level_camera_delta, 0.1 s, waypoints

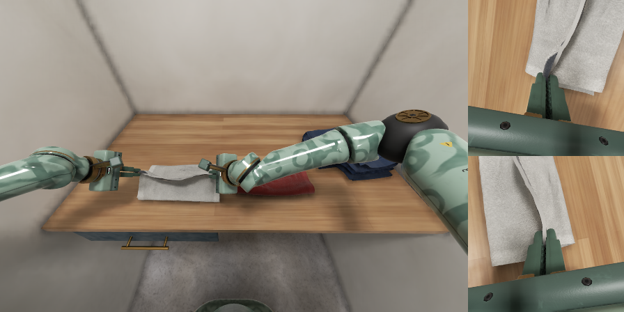R -73 427 327, -53 69 50, 0 -59 81, 3. L -338 424 333, 27 79 56, -1 58 -81, 4. Base. Head 0 46. Camera 1325, 0 72 70, 100 0 0

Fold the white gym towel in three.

R500499499501500500498 L500500499501500500499 B502500499 E502500
